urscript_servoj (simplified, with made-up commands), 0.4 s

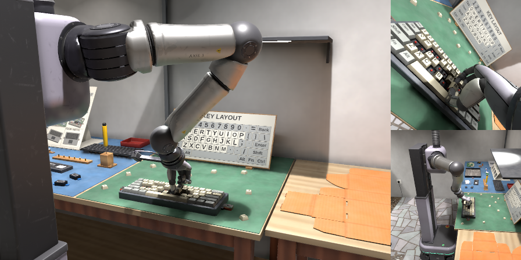R joints 104 50 12 138 -6 62 -48, 316 -177 34, 0 0 -100, 100 1 0, 6, tips 15 25 90, 15 51 92, 5 37 56, -8 35 50. Torso joints 808. Base. Camera -497 -587 421, 89 39 -22, 40 -92 -1
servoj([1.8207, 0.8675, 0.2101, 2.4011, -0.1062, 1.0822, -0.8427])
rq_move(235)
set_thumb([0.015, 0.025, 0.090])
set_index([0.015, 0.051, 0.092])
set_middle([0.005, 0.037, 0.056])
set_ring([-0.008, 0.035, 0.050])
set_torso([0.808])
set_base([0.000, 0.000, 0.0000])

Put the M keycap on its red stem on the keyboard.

servoj([1.7889, 0.8588, 0.2236, 2.3811, -0.1169, 1.0850, -0.8315])
rq_move(255)
set_thumb([0.015, 0.028, 0.089])
set_index([0.016, 0.048, 0.090])
set_base([0.000, 0.000, 0.0001])
